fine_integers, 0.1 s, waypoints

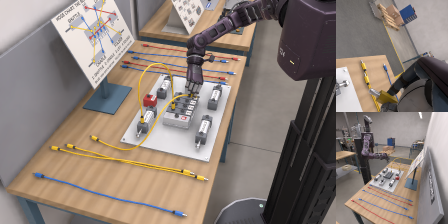R 348 -209 1069, 29 15 -95, 5 98 17, 0, tips 11 30 104, 14 48 104, 6 38 53, -8 36 47, -18 35 42. Base. Camera 656 779 1839, -16 -75 -64, -98 21 -1
34792,-20924,106873,1052,28455,2382,40,1070,2965,10379,1356,4778,10409,575,3750,5263,-829,3595,4717,-1832,3531,4225,0,0,0

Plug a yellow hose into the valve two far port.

34554,-30408,104926,779,26094,1282,0,1840,5794,8967,1945,2180,8928,572,3757,5263,-859,3595,4688,-1767,3436,4297,13,15,0
